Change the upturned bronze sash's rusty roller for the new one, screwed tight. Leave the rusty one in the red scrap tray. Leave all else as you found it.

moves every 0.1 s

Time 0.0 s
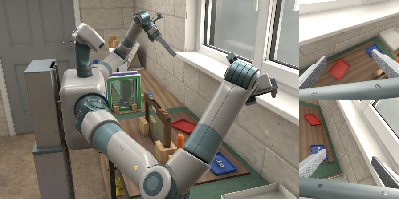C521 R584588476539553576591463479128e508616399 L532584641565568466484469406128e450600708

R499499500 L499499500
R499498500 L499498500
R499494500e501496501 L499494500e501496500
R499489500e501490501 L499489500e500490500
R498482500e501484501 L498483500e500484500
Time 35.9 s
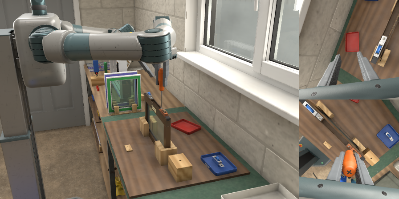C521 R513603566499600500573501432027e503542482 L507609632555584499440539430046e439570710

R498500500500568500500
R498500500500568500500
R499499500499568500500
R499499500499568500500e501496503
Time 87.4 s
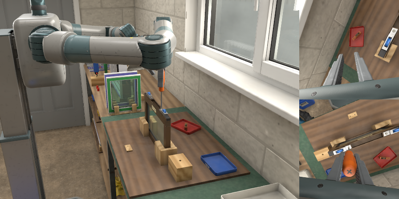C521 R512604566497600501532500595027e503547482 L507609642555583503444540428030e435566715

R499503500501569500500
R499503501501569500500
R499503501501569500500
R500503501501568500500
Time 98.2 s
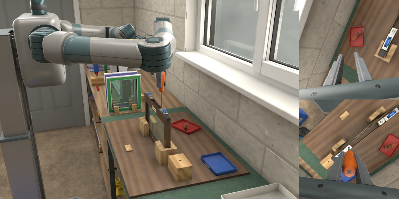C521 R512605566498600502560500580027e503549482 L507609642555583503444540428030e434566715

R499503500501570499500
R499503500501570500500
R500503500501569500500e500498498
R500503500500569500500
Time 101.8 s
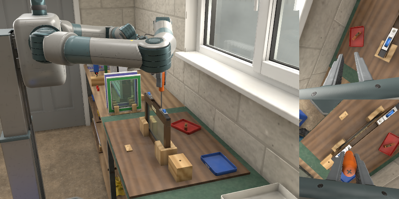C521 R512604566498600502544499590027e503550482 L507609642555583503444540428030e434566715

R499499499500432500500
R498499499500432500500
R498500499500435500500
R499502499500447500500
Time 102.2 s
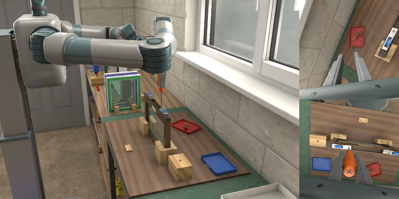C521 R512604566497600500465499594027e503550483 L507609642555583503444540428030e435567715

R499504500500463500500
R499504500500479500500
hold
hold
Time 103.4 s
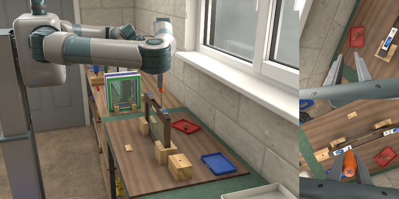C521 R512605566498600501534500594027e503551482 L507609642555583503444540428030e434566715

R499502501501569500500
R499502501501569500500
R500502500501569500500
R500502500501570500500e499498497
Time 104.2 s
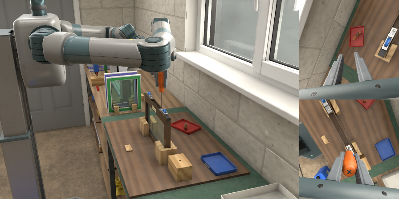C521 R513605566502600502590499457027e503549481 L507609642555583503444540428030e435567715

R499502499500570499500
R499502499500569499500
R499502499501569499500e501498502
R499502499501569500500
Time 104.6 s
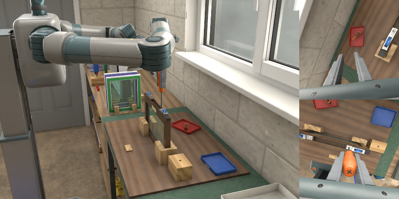C521 R513605566504600500529499404027e503549482 L507609642555583503444540428030e435566715

R499502499500570500500
R499502499500570500500
R499502499500569500500
R498502499500566500500
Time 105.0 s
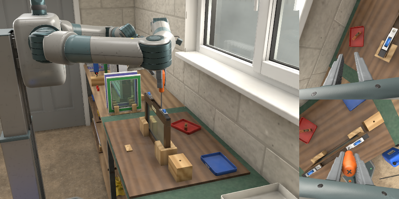C521 R513605566502600498449499414027e504548483 L507609642555583503444540428030e434566715

R498497499500549500500
R498493500500525500500
R499492500500490500500e500493500
R499494500500459500500
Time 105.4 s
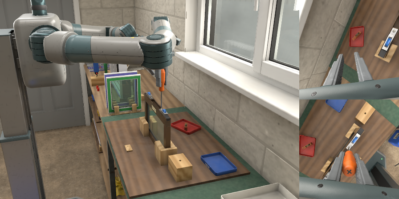C521 R513604566502600497433499426027e504547484 L507609642555584503444540428030e434566715

R499498500500441500500
R499499500500434500500
R499500501500433500500
R499500501500432500500
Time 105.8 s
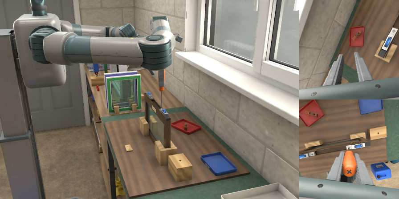C521 R513604566503600499506499400027e503548483 L507609642555583503444540428030e435567715

R499500500500432500500e499502496
R499499500501432500500
R498499500501432500500
R498499501501432500500
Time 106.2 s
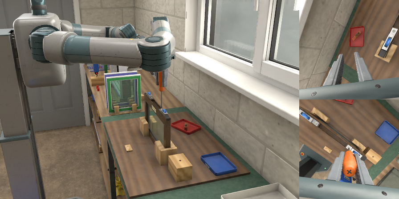C521 R513604566502600502578499438027e503549481 L507609642555583503444540428030e434566715

R498499501500432500500
R498500500500432500500
R498500500500432500500e500501500
R498499500500432500500
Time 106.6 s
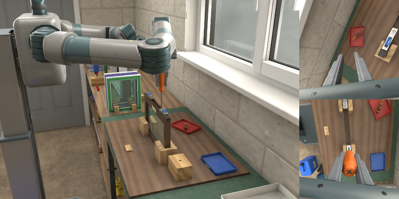C521 R512604566500600503599500516027e503550481 L507609642555583503444540428030e434566715

R498499500500432500500
R498500500500432500500
R498500500500432500500
R499500500500432500500
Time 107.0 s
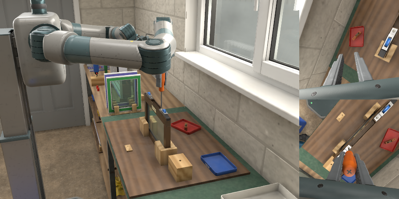C521 R512604566497600502554499584027e503551482 L507609642555583503444540428030e434566715

R498500499500432499500
R498499499500432499500
R498499499500432500500e503499506
R499499499499435500500 Le501501500
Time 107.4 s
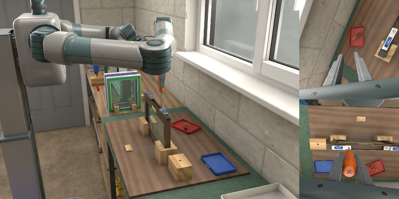C521 R512605566497600500474499597027e503552483 L507609642555583503444540428030e434566715

R499502499499447500500
R499503500500462500500
R498504500500479500500
hold
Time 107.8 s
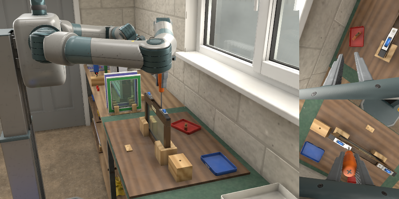C521 R512605566498600498436500576027e504551484 L507609642555583503444540428030e434566715

R499503500
hold
hold
R499502500501524500500
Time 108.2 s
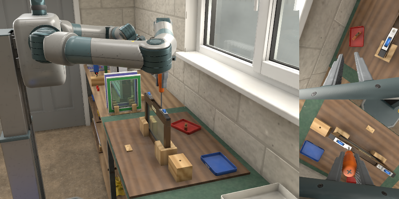C521 R512605566497600498436500577027e504551484 L507609642555583503444540428030e434566715

R499502500501547500500
R499502501501564500500
R499502501500568500500
R499502501500569500500
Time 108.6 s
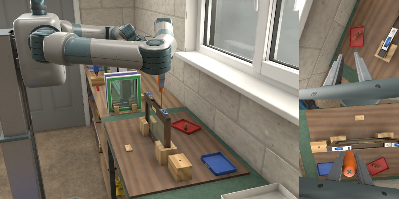C521 R512605566497600500504500600027e503552483 L507609642555583503444540428030e434566715

R499502501500569499500
R499502501501569499500
R499502500501569499500e498501495
R499502500501569499500
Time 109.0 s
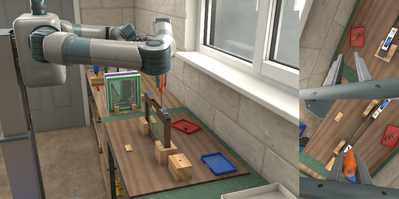C521 R512605566499600502576500565027e503552482 L507609642555583503444540428030e434566715

R499502500501570500500
R500502500501570500500e499499497
R500502500501570500500
R500502500500569499500
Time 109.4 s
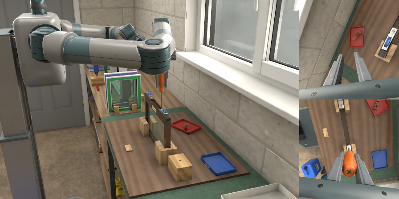C521 R512605566501600503599499486027e503551481 L507609642555583503444540428030e434566715

R499502500500569499500
R499502500500569499500
R500502499500569500500e501500503 Le500501501
R500502499501569500500
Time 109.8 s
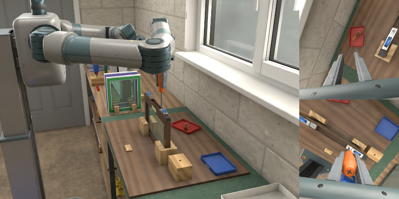C521 R513605566503600501557499418027e503550482 L507609642555583503444540428030e434566715

R499502499501570500500
R499502499500570499500
R499502499500569499500e502499505
R499502499500569500500
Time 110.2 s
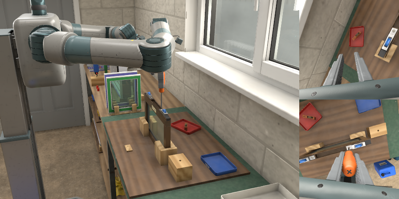C521 R513605566503600498477499403027e504550483 L507609642555583503444540428030e434566715

R498501499500566500500
R498497499500549500500
R498493500
R499492500500490500500
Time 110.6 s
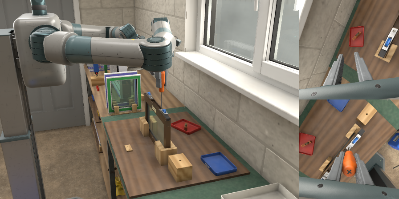C521 R513604566502600497432499427027e504549484 L507609642555584503444540428030e434566715

R499494500500459500500
R499498500500440500500
R499500500500434500500e499501497
R499500501500433500500
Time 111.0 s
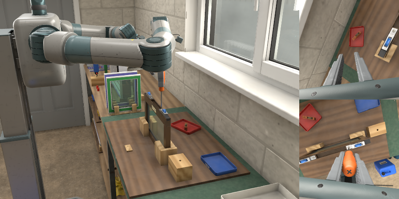C521 R513604566503600499495499400027e504549483 L507609642555583503444540428030e434566715

R499499501500432500500
R498499501501432500500
R498500500501432500500
R499500500500432500500e499502497
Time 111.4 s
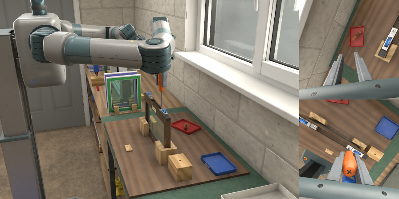C521 R512604566503600502571500430027e503550482 L507609642555583503444540428030e434566715

R499499500500432500500
R499499500500432500500
R498499500500432500500
R498499500500432500500
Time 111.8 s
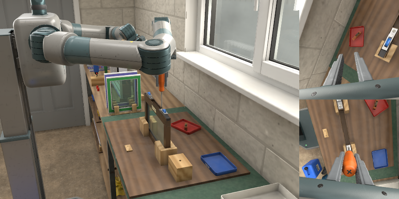C521 R513604566500600503600499505027e503551481 L507609642555583503444540428030e434566715

R497500500500432500500
R498500500500432500500e501501502
R498500500500432500500
R498499500500432500500
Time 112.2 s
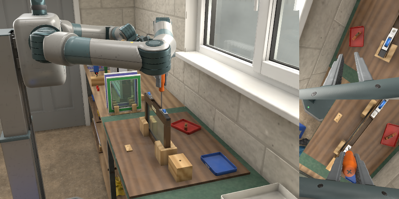C521 R512604566498600503563499578027e503551481 L507609642555583503444540428030e434566715

R498499499500432500500
R498499499500432500500
R499499499500432500500
R499500499500432500500e502501505
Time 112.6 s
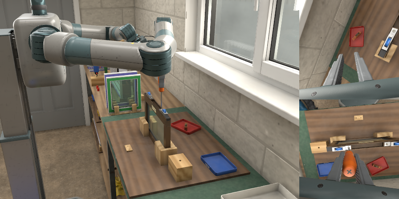C521 R512604566496600500485499599027e503553483 L507609642555583503444540428030e434566715

R499500499500435500500
R499502500500447499500
R499504500500463499500
R499504500500479499500
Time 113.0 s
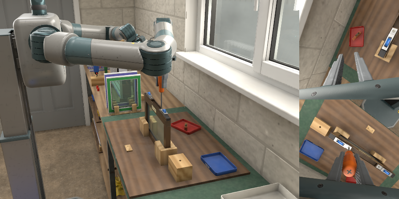C521 R512605566498600498431500573027e504553484 L507609642555583503444540428030e434566715

R499503500500491500500
hold
R499502500
hold
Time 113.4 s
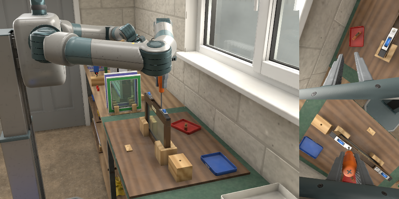C521 R512605566497600498428500569027e504553484 L507609642555583503444540428030e434566715

R498502500500504500500
R498502500500523500500
R498502500500545500500
R499502500501560500500e498501495
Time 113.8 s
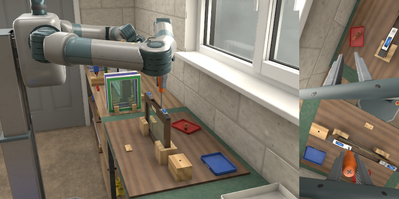C521 R512605566497600498454500589027e504553484 L507609642555583503444540428030e434566715

R499502500501566500500
R499502501501568500500
R499502501500568500500
R499502501500568500500e499501497
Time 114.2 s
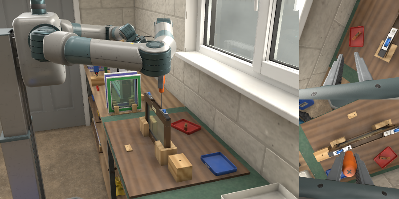C521 R512605566497600501532500595027e503553483 L507609642555583503444540428030e434565715

R499502501500567499500
R499502500501568499500
R499502500501568499500
R500502500501568500500e499500497
